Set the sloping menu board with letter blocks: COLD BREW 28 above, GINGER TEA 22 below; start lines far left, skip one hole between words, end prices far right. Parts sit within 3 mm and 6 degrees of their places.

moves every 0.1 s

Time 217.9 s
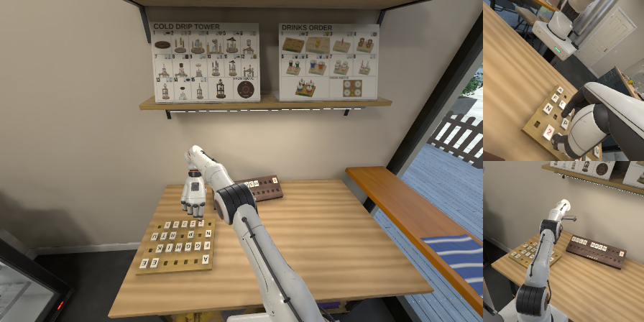C534 R448675386496600497512498401026t521533676i521600678m509561605r486557593l470556584e495594333

R497532498501504495500
R500522500
R501512500
R502504500
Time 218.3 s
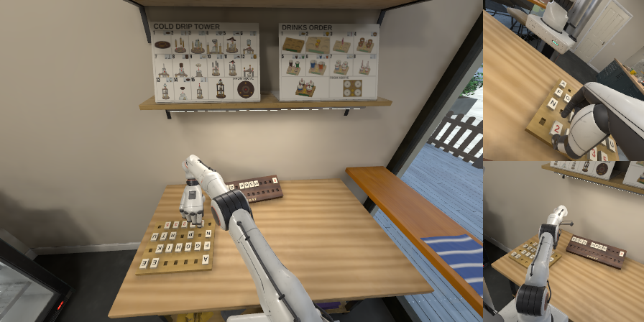C534 R447686386502600498508498400026t521533676i521600678m509561605r486557593l470556584e492600334

R501500499
hold
hold
hold
hold
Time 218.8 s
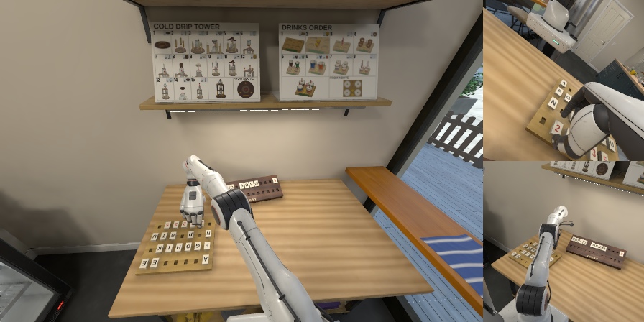C534 R447687386500600498508498400026t521533676i521600678m509561605r486557593l470556584e492600334

R502500499
hold
R502499499
hold
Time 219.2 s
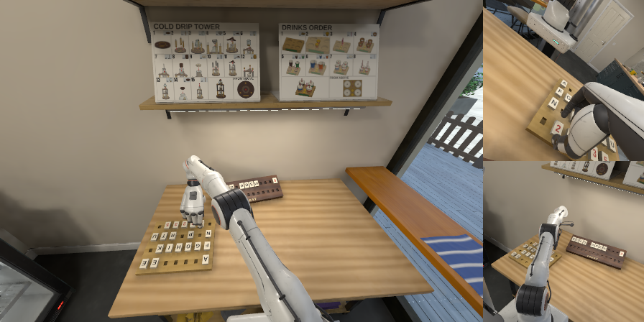C534 R447687386500600498508498400026t521533676i521600678m509561605r486557593l470556584e493599334

hold
R501500500500501500500t500501500
R500502500t500502500i500498500m500501500
R500507500t501506499i501494499m500501497r500501498l500500498
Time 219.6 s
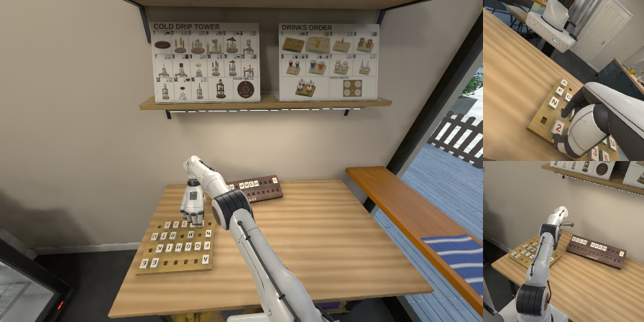C534 R447687386501600498508498400025t521534676i521600678m509561605r486557593l470556584e493600334

R501510499t501500500i500499500m499500500r500500501l500500501
R501509499t500504500i500497500m500500499r500500499l500500499
R501506499t500497501i500502501m500500502r500500501l501500501
R501503499i500501500
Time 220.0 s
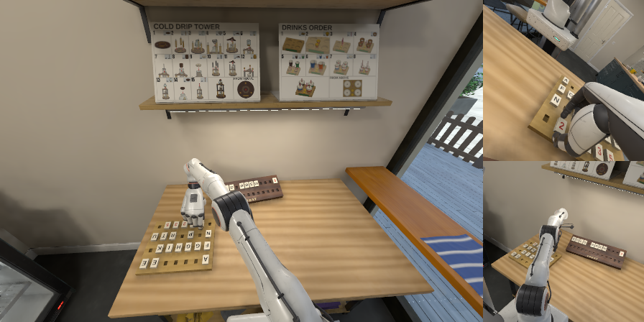C534 R447691386501600498507498400021t522537676i522598678m509562605r486557593l470556584e492602335

hold
Rt499496500
hold
Rt499500500i499499500
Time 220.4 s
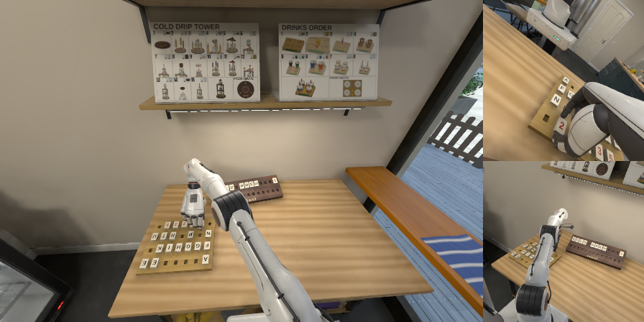C534 R447692386501600498507498400024t521535676i522599678m509562605r486557594l470556584e492602335

Rt500508500i500493500
Rt500511500i500490500
Rt500504500i500492500
Ri500498499m500500499r500500499l500500499
Rt501507498i501494498m500500495r500500496l500500496
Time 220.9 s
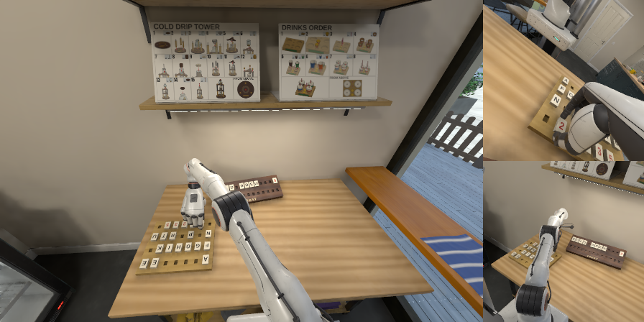C534 R447691386500600498508498400018t521539677i521595678m509562605r486557593l470556584e492602335

Rt501511497i501491497l501500496
R501499499t501510497m500500495r500500496l501501496
R501496499t501512497i501488497m500500496r500500496l501501496
R501492499m500500496r500501496
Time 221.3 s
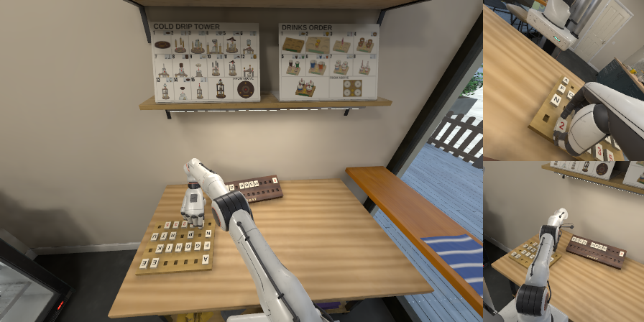C534 R447691386501600498508498400017t521540676i521595678m509562599r486557588l470557579e492602335

R501486499m500500496r500501496l500501497
R502476499m500500496r500501496l500501497
R504467500500498502500m500500496r500501496l500501497
R512464504499491512500m500500496r500501496l500501497
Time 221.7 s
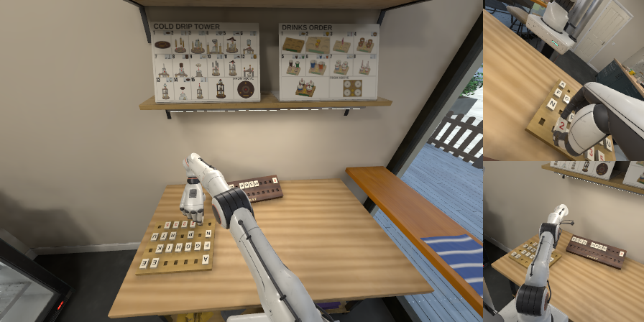C534 R447684386500600498508499400017t521540676i521594678m510562594r486558583l470558575e494597333

R520467508498485522500
R527475511499481528500m500501497r499502498l500501498
R529483513501479530500
R529488514503479531500
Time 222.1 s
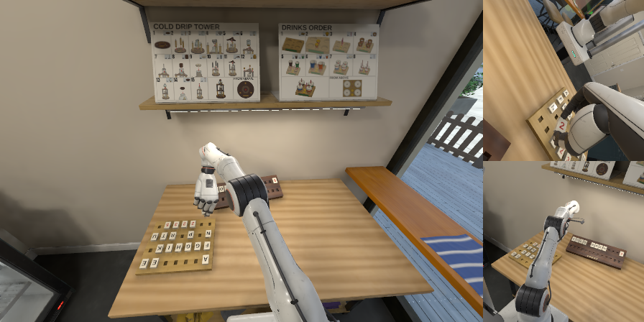C534 R454671390467594494531505405017t521540676i521594678m510563590r486559580l469559572e506583333

R528491514505481531500
R527493514508482531500
R527494514510482531500
R527495514512483531500
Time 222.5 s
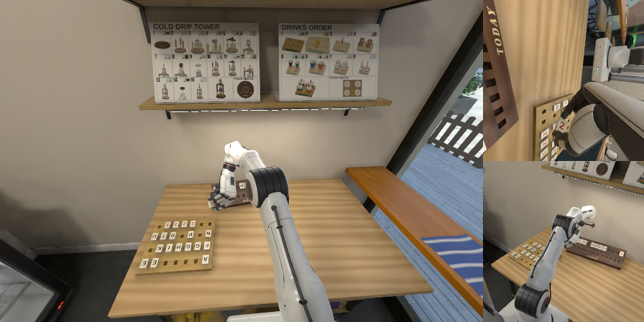C534 R465666398425564484549538421017t521540676i521594678m510563589r486560580l469559572e519577335

R525496514514484530500
R525497514517485529500
R525498515519486529500
R525497516521487528500
